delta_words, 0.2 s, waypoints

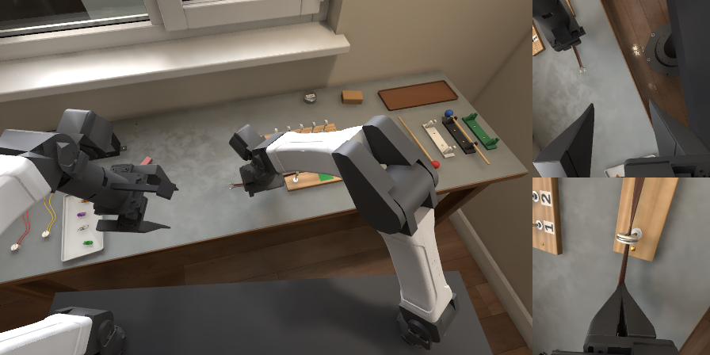R 24 674 423, -10 94 31, 28 33 -90, 0. L -191 503 251, 29 94 17, -9 20 -97, 75. Camera 712, 0 84 54, 100 0 0

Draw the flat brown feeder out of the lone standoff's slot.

R right 0 tipaway 0
